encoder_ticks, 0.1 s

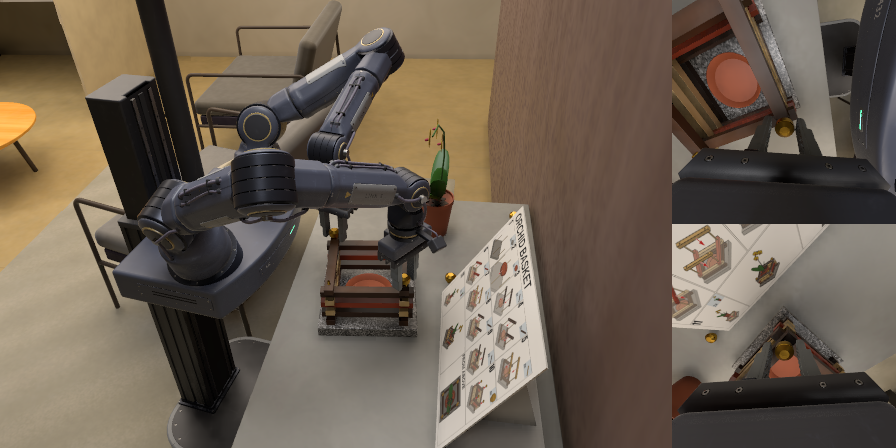R joints 8 53 38 92 -56 65 84, 493 -72 148, 0 0 -100, -49 -87 0, 34. L joints 14 56 62 128 -72 70 -5, 298 42 146, 1 0 -100, -98 22 -1, 34. Torso joints 572. Base. Camera 686 -924 937, -30 75 -59, 94 33 -6
2134,2655,2482,3094,1413,2787,3005,34,2212,2689,2757,3501,1230,2843,1993,34,572,0,0,2048

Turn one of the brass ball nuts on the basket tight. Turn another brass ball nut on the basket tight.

2164,2676,2532,3094,1375,2817,2712,34,2192,2657,2725,3500,1256,2808,2290,34,571,0,0,2048
